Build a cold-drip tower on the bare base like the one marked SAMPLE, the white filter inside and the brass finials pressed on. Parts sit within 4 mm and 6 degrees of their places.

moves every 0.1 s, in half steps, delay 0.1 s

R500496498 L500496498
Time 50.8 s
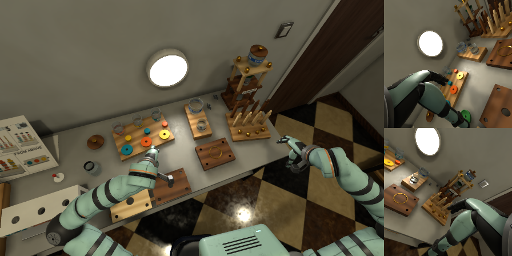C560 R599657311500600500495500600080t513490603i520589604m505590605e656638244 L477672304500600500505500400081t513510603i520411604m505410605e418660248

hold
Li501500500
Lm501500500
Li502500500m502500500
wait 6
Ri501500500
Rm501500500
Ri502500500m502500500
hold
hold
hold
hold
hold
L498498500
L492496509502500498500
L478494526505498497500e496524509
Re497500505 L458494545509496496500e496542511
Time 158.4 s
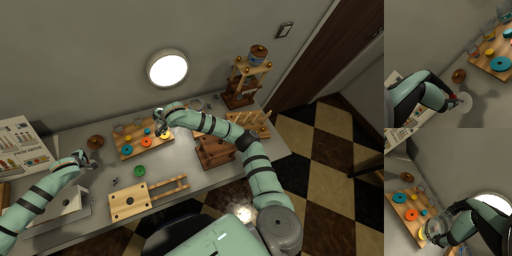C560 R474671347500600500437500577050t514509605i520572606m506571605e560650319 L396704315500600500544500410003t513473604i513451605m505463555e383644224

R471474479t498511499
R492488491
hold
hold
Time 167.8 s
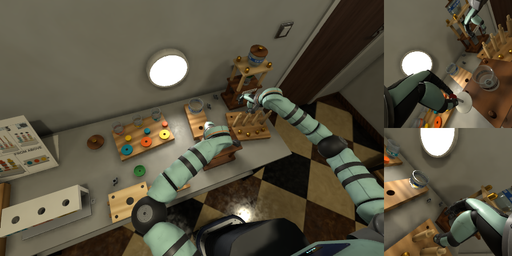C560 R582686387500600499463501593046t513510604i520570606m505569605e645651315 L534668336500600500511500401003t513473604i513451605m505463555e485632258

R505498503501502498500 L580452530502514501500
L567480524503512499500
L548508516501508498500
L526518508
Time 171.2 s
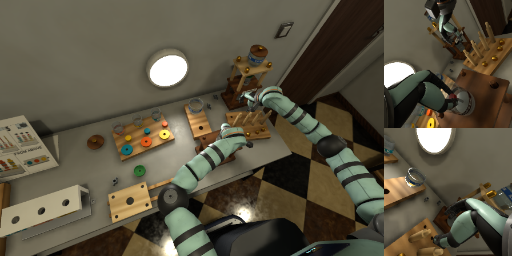C560 R582686387501600500464501593047t513509604i520570605m505570605e645651315 L549686341500600500502500400003t513473604i513451605m505463555e497643265

hold
hold
L501496498
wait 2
L499496497
hold
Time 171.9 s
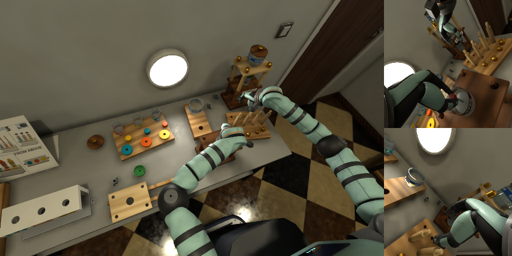C560 R582686387501600500464501593047t513509604i520570605m505570605e645651315 L550685342500600500502500400003t513473604i513451605m505463555e497643265

Lt500503500i500498500m500499499
hold
Lt500503500
Lt500503500i500498500
hold
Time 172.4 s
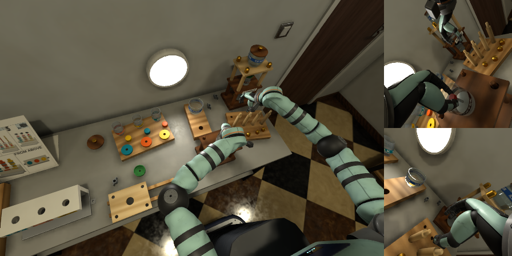C560 R582686387501600500464501593047t513509604i520570605m505570605e645651315 L549685342500600500502500400006t513475604i514450605m505462554e497643265

Lt500503500
hold
hold
hold
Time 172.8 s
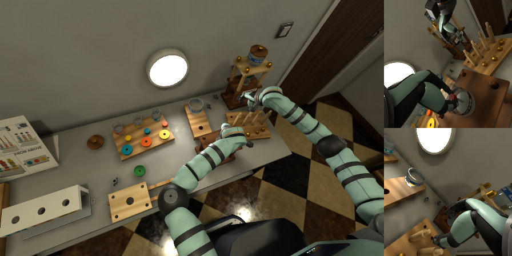C560 R582686387501600500464501593047t513509604i520570605m505570605e645651315 L549685342500600500502500400006t513475604i514450605m505462554e497643265

hold
L499488497
L499482497
L500482496t501499500i500497500
L500486496i501498500
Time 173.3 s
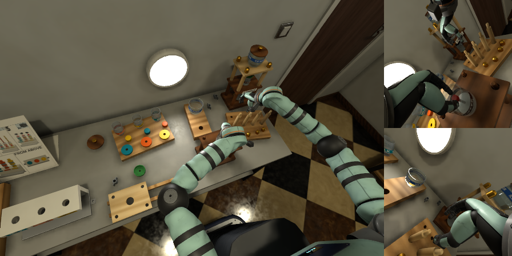C560 R582686387501600500464501593047t513509604i520570605m505570605e645651315 L549684342500600500502500400010t513477604i513448605m505462554e497642265

L499490497t500498500i501498500
L499492497
Li501499500
L501496498
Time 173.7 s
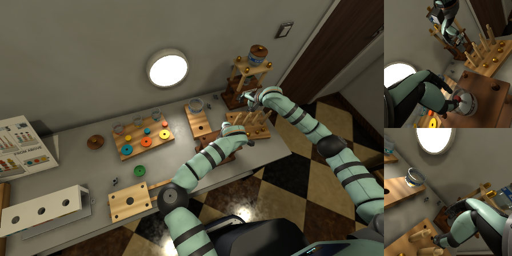C560 R582686387501600500464501593047t513509604i520570605m505570605e645651315 L549682341500600500502500400009t513476604i514446605m505462554e497641265

hold
Li501500500
L499494497
L499484497
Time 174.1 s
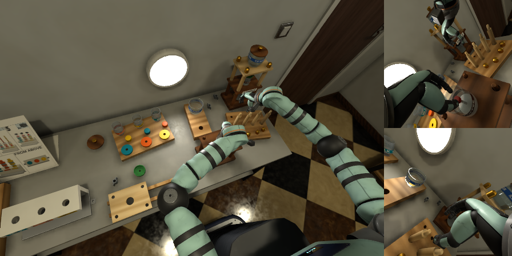C560 R582686387501600500464501593047t513509604i520570605m505570605e645651315 L550682342500600500502500400009t513476604i515446605m505462554e497641265

L498470496i501500500
L486458492
L469458489500496500500e478472490
L443488483500488500500i501500500
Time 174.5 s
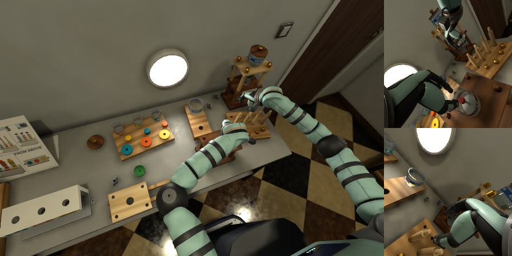C560 R582686387501600500464501593047t513509604i520570605m505570605e645651315 L547675341500600500503500400009t513476604i516446605m505462554e494636264

L416524477500482500500
L405542473500482500500
L405544473500482500500
L405544473499482502500
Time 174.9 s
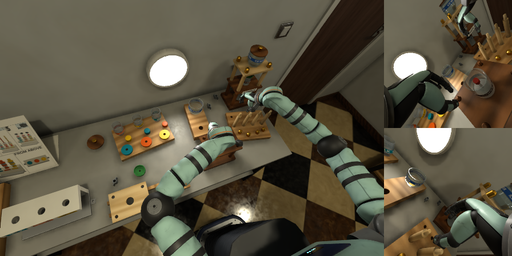C560 R582686387501600500464501593047t513509604i520570605m505570605e645651315 L529681336500600500515500401009t513476604i517446605m505462554e482640255

L407544474499482502500
L407544474500480500500
L408544475500480500500
L408544475499482502500
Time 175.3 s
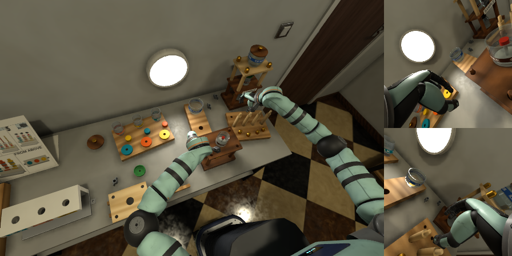C560 R582686387501600500464501593047t513509604i520570605m505570605e645651315 L508691331500600500530500404009t513476604i517446605m505462554e474644244

L406544476499482502500
L406544476502482501500
L408542475502482501500
L408542475500482500500e486508471
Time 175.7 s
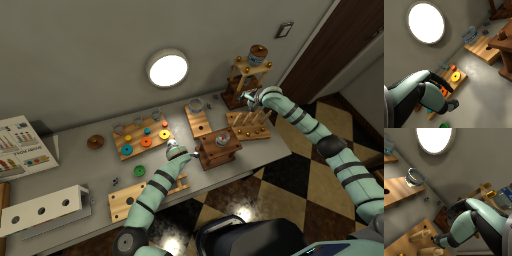C560 R582686387501600500464501593047t513509604i520570605m505570605e645651315 L485703325500600500544500410009t513476604i517446605m505462554e469648234

L408544475500482500500
L407544474502480501500
L408542475501480503500
L408542475499482502500
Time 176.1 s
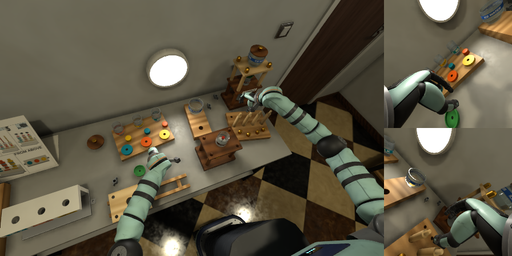C560 R582686387501600500464501593047t513509604i520570605m505570605e645651315 L464714320500600500557500418009t513476604i517446605m505462554e467650229

L414546476500484500500
L435552481502486501500
L457556487501490503500
L479544492
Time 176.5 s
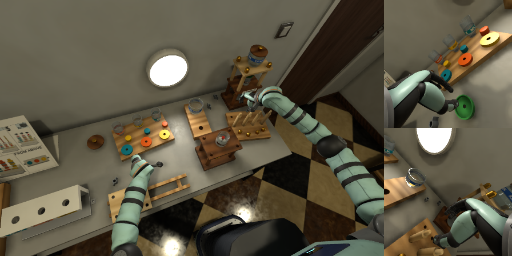C560 R581686387501600500464501593047t513509604i520570605m505570605e645651315 L449724316500600500564500423009t513475604i517446605m505462554e468656228

L495524497
L503512499
L503506499
hold
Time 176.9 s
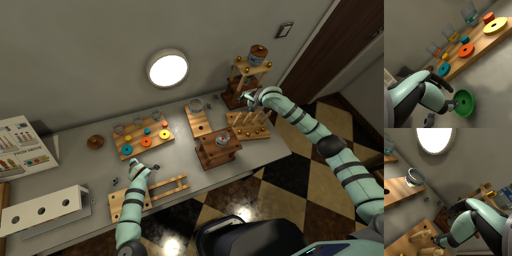C560 R581686387501600500464501593047t513509604i520570605m505570605e645651315 L447730316499600500565500424009t513476604i517446605m505462554e470658229

hold
hold
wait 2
L505496499
hold
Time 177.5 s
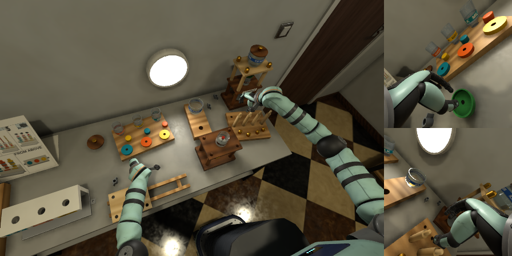C560 R581686387501600500464501593047t513509604i520570605m505570605e645651315 L448731316499600500565501424009t513476604i517446605m505462554e470659229

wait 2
Lt500501501i500498501
Lt500509502i501490502m500503509
Lt499521502i502479502m499497530
Lt500527500i502472500m499468549
Lt500527498i502477498m499453543
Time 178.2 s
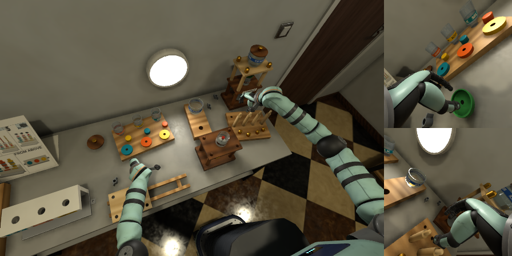C560 R581686387501600500464501593047t513509604i520570605m505570605e645651315 L448731316499600500565501424026t513488606i519432607m506465571e470659229

Lt500518497m498452524
Li501493498m503470505
Lt500504499m502485499
hold
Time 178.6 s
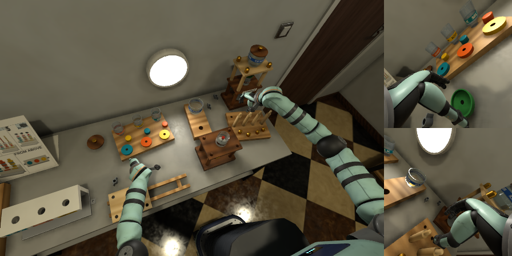C560 R581686387501600500464501593047t513509604i520570605m505570605e645651315 L448731316499600500565501424081t513509604i520415606m504415606e470659229

L504506498t500495501i500504500m500503499
L503526495t500495501i500505501
L504538493i500506500m500505500
L503534495t500494500i500505500m500505500
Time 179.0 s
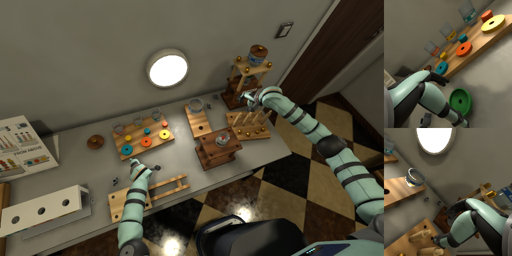C560 R582686387501600500464501593047t513509604i520570605m505570605e645651315 L448736315499600500565500424076t513505604i520417606m505416605e471662230

L502522497m500506500
L501508498t500495500i500505500
Lt500495500i500505500m500505500
Lt500494500i500505500m500505500
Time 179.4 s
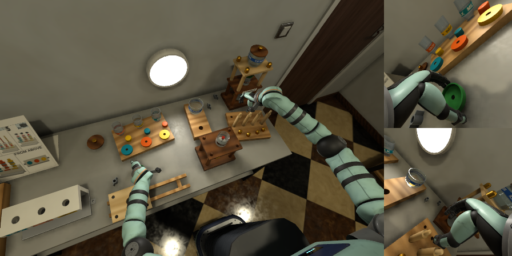C560 R581686387501600500464501593047t513509604i520570605m505570605e645651315 L448740315499600500565500424065t513500604i520423605m505422605e473664231

Li500505500m500505500
Lt500495500i500505500m500505500
Lt500495500i500504500m500505500
Lt500497500i500501500m500501500
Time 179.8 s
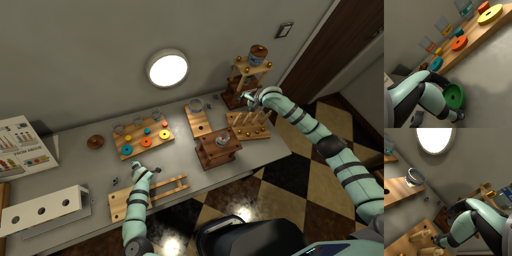C560 R581686387501600500464501593047t513509604i520570605m505570605e645651315 L448740315499600500565501424055t513494604i520427605m505427605e473663231

Lt500493500i500502500m500502500
Lt500489500i499504500m500504500
Lt500488500i499505500
Lt501488500i499507500m500506500
Lm500506499
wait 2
L504470498e490480501
L512442500
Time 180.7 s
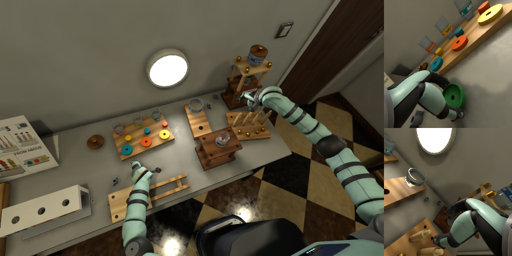C560 R581686387501600500464501593047t513509604i520570605m505570605e645651315 L448737315499600500565501424054t513494605i520428605m505427605e472662230

L535428507501506498500
L562426513501512498500
L580432518500516500500
L589438521498518499500
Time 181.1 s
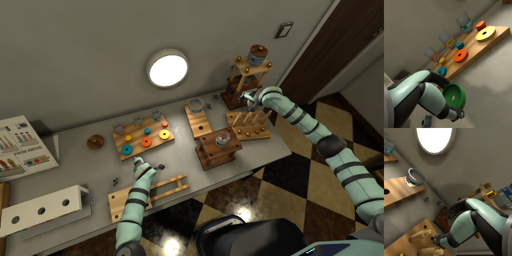C560 R581686387501600500464501593047t513509604i520570605m505570605e645651315 L457724318499600501560501420054t513494605i520428605m505427605e468655228

L589442521498518499500
L589442521500516500500
L589442521500516500500e508480530
L588442520498518499500e511478534
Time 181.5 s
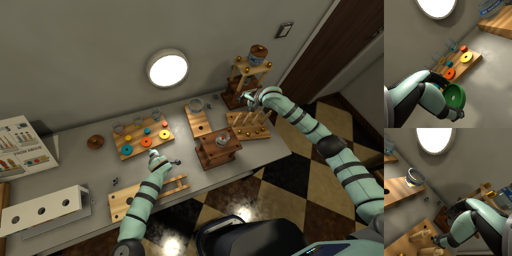C560 R582686387501600500464501593047t513509604i520570605m505570605e645651315 L477712323499600501550501413054t513494605i520428605m505427605e469651232

L589442521499518497500e514482536
L589442521501518498500e516482537
L588442520500518500500
L588442520500516500500t499488499i500506500
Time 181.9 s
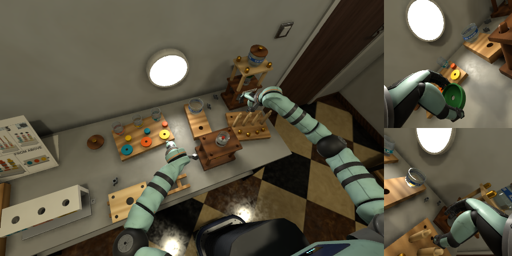C560 R582686387501600500464501593047t513509604i520570605m505570605e645651315 L499698328500600500536500407054t513494605i520428605m505427605e472646240

L588442520500516500500
L588442520500518500500
L588442520501518498500
L588442520501516498500
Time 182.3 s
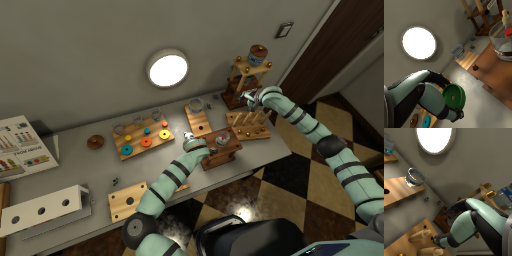C560 R582686387501600500464501593047t513509604i520570605m505570605e645651315 L515688333500600500525501403054t512494604i520428605m505427605e478642250

L588442520500516500500
L588442520500518500500
L586442519501518498500t502488500
L584448518501516498500
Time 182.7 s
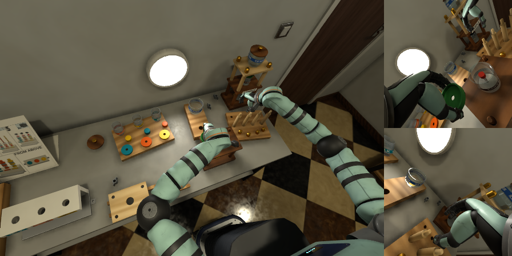C560 R582686387501600500464501593047t513509604i520570605m505570605e645651315 L535676338500600500512500401054t512494604i520428605m505427605e488636260

L573472514500514500500
L556500511500512500500
L529514505
L507518500
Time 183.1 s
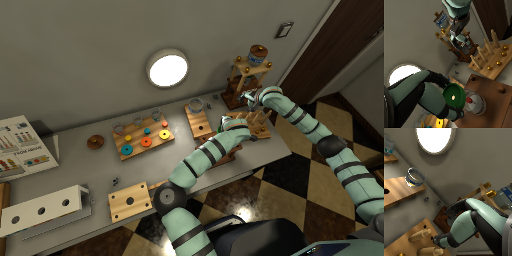C560 R582686387501600500464501593047t513509604i520570605m505570605e645651315 L550673342500600500502500400054t513494605i520428605m505427605e496635266

L500514496
L500506496
L499500497
hold
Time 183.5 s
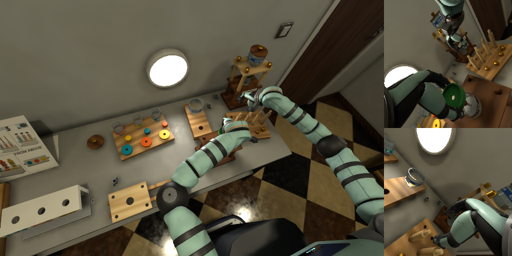C560 R582686387501600500464501593047t513509604i520570605m505570605e645651315 L550675342500600500502500400054t513494605i520428605m505427605e497637266

hold
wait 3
L498498496
L496498495
hold
